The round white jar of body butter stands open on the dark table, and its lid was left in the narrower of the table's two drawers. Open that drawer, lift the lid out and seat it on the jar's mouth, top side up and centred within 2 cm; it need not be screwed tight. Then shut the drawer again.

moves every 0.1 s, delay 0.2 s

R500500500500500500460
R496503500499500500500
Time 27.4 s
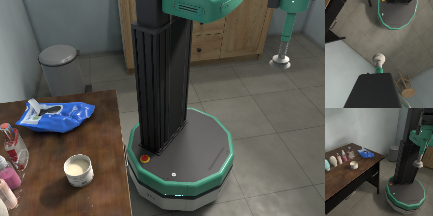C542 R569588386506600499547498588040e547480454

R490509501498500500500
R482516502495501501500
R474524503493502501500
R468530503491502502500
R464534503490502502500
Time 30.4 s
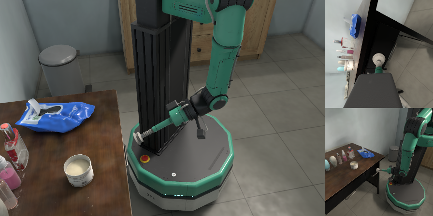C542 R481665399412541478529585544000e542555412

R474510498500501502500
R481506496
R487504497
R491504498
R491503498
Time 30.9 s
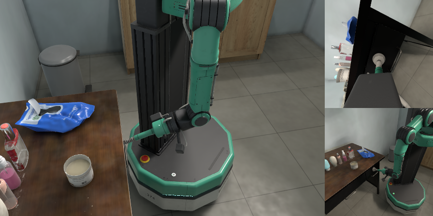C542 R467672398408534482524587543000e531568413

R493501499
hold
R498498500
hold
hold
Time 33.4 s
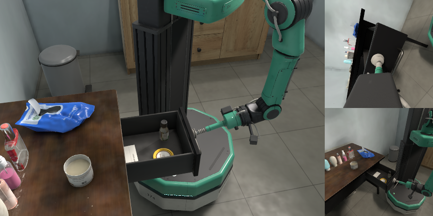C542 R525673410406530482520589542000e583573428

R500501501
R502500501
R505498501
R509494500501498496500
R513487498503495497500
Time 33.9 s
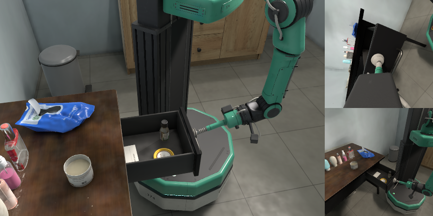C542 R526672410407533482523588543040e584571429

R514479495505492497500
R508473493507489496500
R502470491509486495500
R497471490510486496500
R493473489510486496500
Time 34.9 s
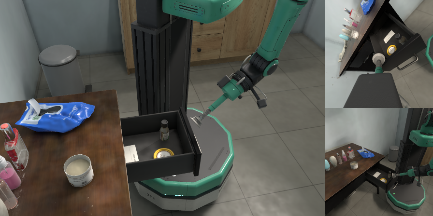C542 R527650402427554459510568572040e580535428

R484498491510486496500
R484499491510485496500
R483500491509485495500
R483500492509485495500
R484501494509484495500
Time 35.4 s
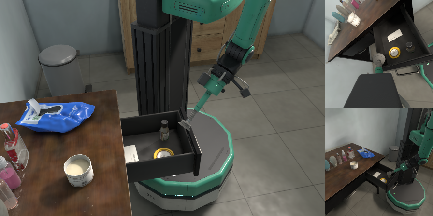C542 R518650397444568453493553585040e561524422

R484500496507484496500
R484500499506484496500
R485499501505483496500
R487499503503484496500
R490499504502487497500
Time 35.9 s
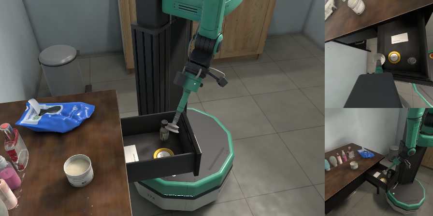C542 R509650395465579450471542586040e535517422

R493499503501490498500
R496499501501493499500
R498500501501496500500
R499500500500498500500
R499500500
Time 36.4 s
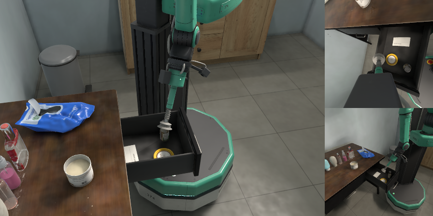C542 R505649397478582447456540580040e518514427

R499500500500499500500
hold
hold
hold
R501507502500501500460
R501516503501501499500
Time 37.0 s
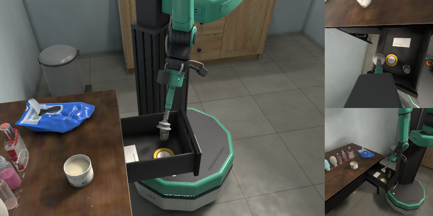C542 R504649397480582446454540579040e516514428

R501526504503500499500
R501535506506500498500
R502542508508501497500
R501546507509501496500
R501543505507501497500
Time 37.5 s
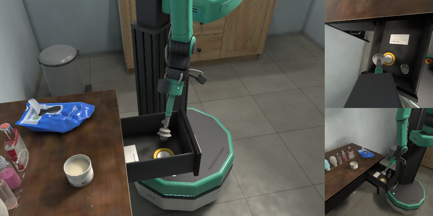C542 R505663399481586452456537582000e514527423

R500536501e495533488
R500527500501500500500
R500518499
R500512498
R500510499
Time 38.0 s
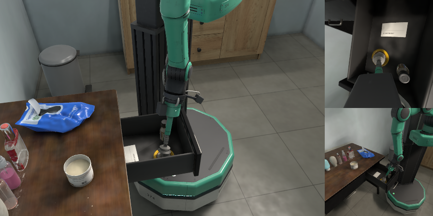C542 R504683400484590459458531585000e512543418

R500510500
R501510501
hold
hold
R501502502
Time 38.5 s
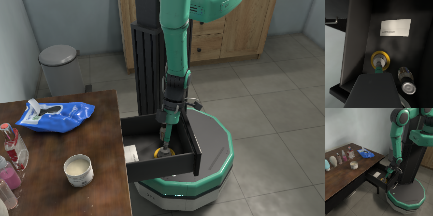C542 R504687399484590459458531585000e512547418

hold
R500502500
R500496500
R500488500
R499474498
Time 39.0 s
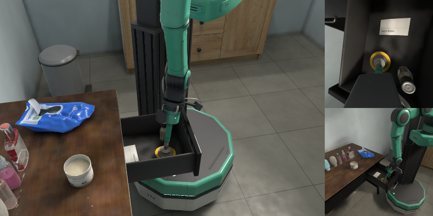C542 R504687400484590460458530586000e512547418

R499463498
R498456497498500501500
R498452497497500501500
R498450497496501501500
R497449496495501502500
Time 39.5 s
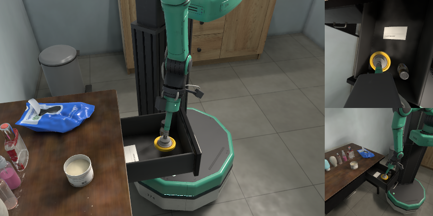C542 R504672399484590459458531585000e512531420

R495450494495501503500
R491452491495502502500
R485454485496502501500
R480459481498503501500
R473465476501504500500
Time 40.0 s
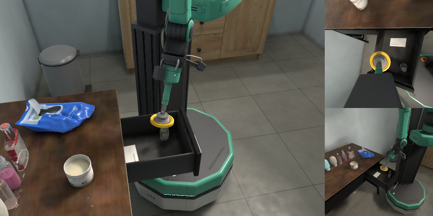C542 R501643397480586453459537583000e516505432

R468473471503505499500
R465482467505505498500
R462489465507505497500
R462496465508504496500
R461500465509504495500
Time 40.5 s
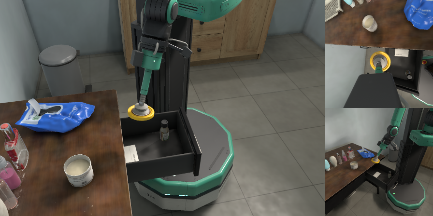C542 R486626384478588458466534588000e515493441

R461502466509504495500
R461502466508504496500
R463506466505503497500
R467510469503502499500
R475514475501502500500
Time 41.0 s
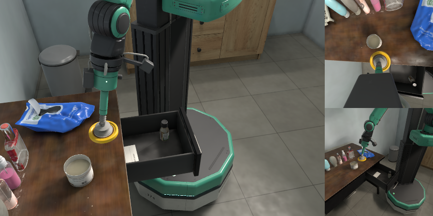C542 R464625365485596476476520595000e505506431

R483516481
R491514488
R496508494
R499504497
hold
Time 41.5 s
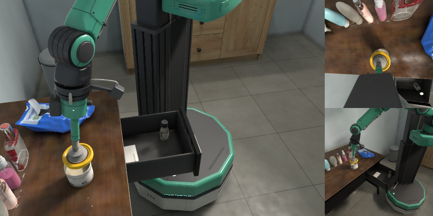C542 R452632354487597480479517596000e498524424

hold
hold
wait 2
R500501497
hold
hold
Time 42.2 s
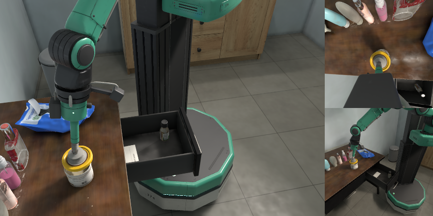C542 R452633353487597480479517596000e498525423

hold
R498505498498500501500
R497510498
R497510498
R498507498
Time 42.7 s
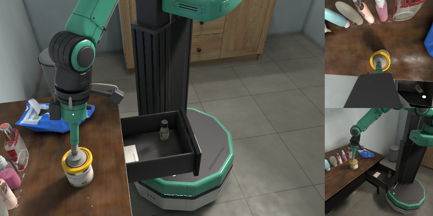C542 R451635353486597479479518596000e498526423

R499506498499500501500
R500506499
R500506499
R500506499
R501508499
